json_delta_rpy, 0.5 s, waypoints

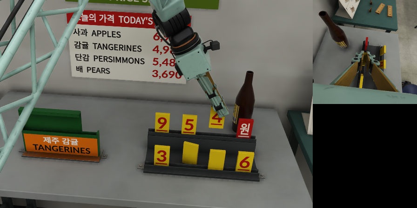R 835 -444 169, 1 -52 -85, -100 0 -1, 9. Camera -213 -292 774, 87 5 -50, 7 -100 3

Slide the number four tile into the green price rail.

{"arm": {"position": {"x": -18.0, "y": 64.2, "z": 55.0}, "rotation": {"roll": 0.1, "pitch": 0.3, "yaw": -0.2}, "grip": 0.00}}
